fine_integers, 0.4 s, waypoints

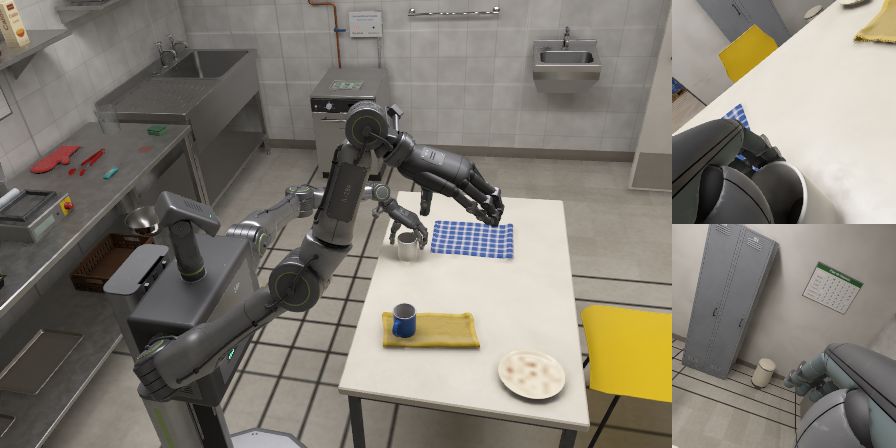R 719 -67 858, 22 17 -96, 97 -16 19, 114, tips 18 -13 147, 25 124 148, 5 125 149, -15 125 145, -33 123 122. L 470 845 70, 0 0 -100, -100 9 0, 104, tips 17 5 148, 25 -116 149, 5 -117 149, -15 -117 145, -33 -116 126. Camera 767 -968 1459, -25 78 -57, 96 25 -9
71870,-6665,85840,23384,20267,4334,11420,1777,-1266,14698,2509,12409,14842,471,12466,14913,-1492,12509,14473,-3343,12296,12239,46995,84492,7013,21203,-23140,27,10418,1740,530,14774,2507,-11648,14949,461,-11688,14922,-1486,-11698,14453,-3254,-11586,12607

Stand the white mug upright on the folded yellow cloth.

71838,-6692,85839,23389,20260,4338,11420,1774,-1264,14699,2510,12407,14843,469,12464,14914,-1494,12507,14473,-3344,12294,12240,47003,84487,6813,21228,-23151,-4,9588,1740,-70,14774,2507,-11248,14949,461,-11189,14922,-1486,-11099,14453,-3254,-11086,12807
